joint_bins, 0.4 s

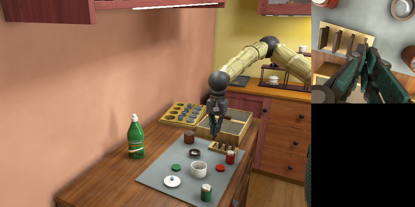R joints 112 38 75 124 105 80 -8, 566 -46 858, -1 0 -100, 100 2 -1, 5. Torso joints 463. Camera 224 939 1408, 52 -77 -38, -83 -55 -2

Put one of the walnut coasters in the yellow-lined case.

134 139 134 118 137 141 107 0 128
